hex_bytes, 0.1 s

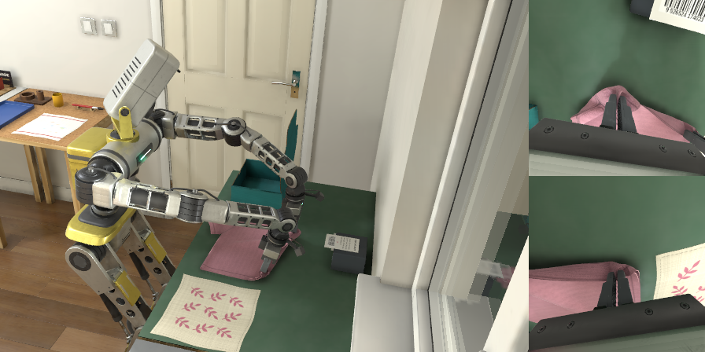R 54 1089 1258, -25 97 6, -23 0 -97, 5. L 158 1056 1435, 5 100 -1, -23 1 -97, 5. Base. Camera 1124, 2 51 86, 100 -5 0

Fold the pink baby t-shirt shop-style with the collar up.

7F88007E780381D7FFEFF7F67F87DA800800800F04800800800
